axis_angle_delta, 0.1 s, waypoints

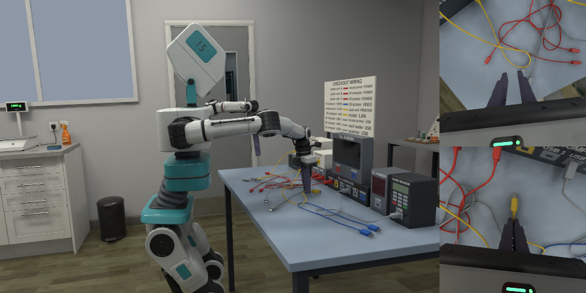R 566 -8 24, 10 1 -100, 26 -97 1, 3. L 389 313 144, 11 -2 -99, -21 -98 0, 25. Base. Camera 192 -1325 444, -1 99 -15, 100 0 -5

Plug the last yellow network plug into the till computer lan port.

right position: 0.2 -2.0 0.9; rotation: 0.11 -0.11 -0.99 0.8; gripper: 0.0
left position: 0.0 0.0 0.1; rotation: -0.44 -0.47 0.76 0.4
base: 0.0 0.0 0.0
